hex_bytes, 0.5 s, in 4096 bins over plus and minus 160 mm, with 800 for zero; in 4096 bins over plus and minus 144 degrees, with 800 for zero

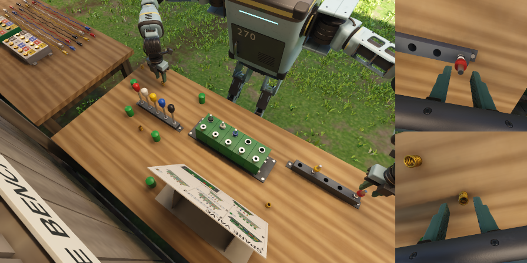R -228 851 871, 1 100 0, 80 0 -60, 40. L 583 774 219, 0 100 0, 80 0 -60, 32. Base. Camera 904, -3 85 52, 100 3 0

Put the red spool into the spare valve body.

800800800800800800A1E7FB7FC9128008007FDB55800800800
